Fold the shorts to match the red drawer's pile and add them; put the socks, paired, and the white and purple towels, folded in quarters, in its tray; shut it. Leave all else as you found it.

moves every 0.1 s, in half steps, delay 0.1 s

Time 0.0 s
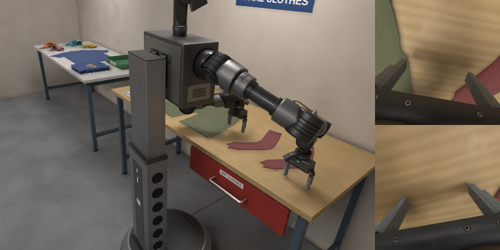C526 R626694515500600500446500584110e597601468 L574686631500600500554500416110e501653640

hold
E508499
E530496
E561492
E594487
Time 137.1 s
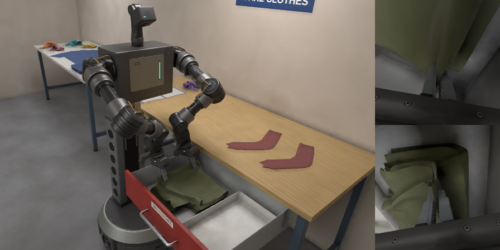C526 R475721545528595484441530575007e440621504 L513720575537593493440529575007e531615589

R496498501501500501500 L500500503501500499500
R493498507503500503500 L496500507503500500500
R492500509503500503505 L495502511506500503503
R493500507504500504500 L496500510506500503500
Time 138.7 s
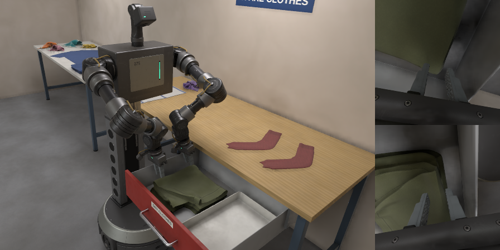C526 R468720554517599498438512578031e440620503 L506719584526596506438512578031e533615590

R496462504503500506500 L497464503502500507500
R497448503500500506500 L497450503500500506500
R499436501500500506503 L499436501500500506500
R499434501502500507500 L499432501502500507500e516436501
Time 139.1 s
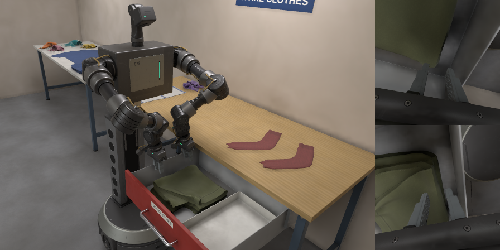C526 R467712555513599500438508578031e442614502 L505712585522597508438508578032e537609591

R496432499502500507508 L500430500499496507508e517424503
R496434496500500506500 L501432501497490509500
R496434490500500506507e506430497 L509430503496484510514
R494434483500500506500 L518428504494480509500
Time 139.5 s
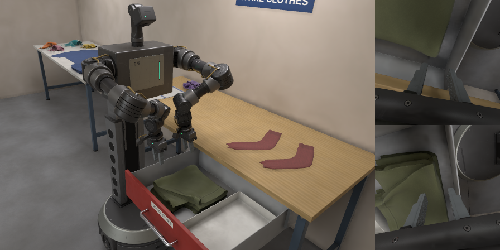C526 R466698555509600501438505578039e445602502 L505698585517598507435505576040e541596592

R493432476500500506507 L527426504493480510507
R488430469500500506500 L534422505493482510500
R485430463500500506506 L540420505494482509507
R487428459497500506500 L544416506494482509500e549428576
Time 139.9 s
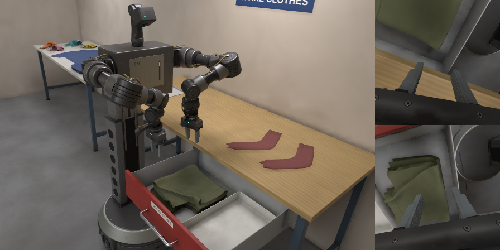C526 R464684550505600501438502578053e441587499 L510682586509600504425504566053e552583603

R485424455497500506507 L550412506493482510506e547426587
R485422452500500506500 L554408508493482510500
R488438461 L545428508496486507500
R494470480500500503500 L521464504499492504500
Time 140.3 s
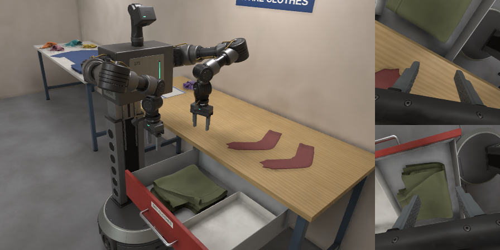C526 R461668541501600500438501578066e431572495 L520664587502600500417501556066e562568620

hold
hold
hold
hold
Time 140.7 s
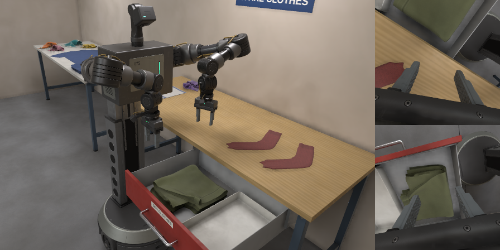C526 R460664538500600500438500578066e427569494 L523659588500600500415500553066e564565625

hold
B507500506
B518500516
B532501528
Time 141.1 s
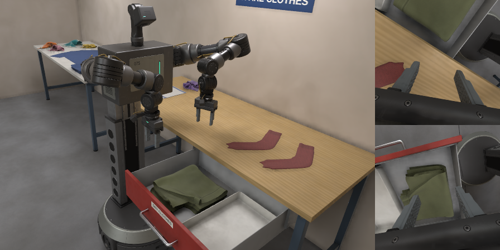C526 R461664538500600500437500578066e429569494 L523659588500600500415500552066e565565625

B543501539
L510504499 B553502547
B559503554
B564503558
